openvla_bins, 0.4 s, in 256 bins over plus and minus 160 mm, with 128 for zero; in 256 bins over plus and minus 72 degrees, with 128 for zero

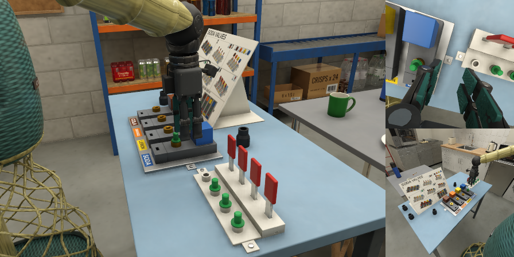R -12 -2 692, 4 91 42, 31 39 -87, 40. Base. Camera 405, -4 -91 -42

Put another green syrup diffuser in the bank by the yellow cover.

162 165 74 128 128 128 96 128 128 128
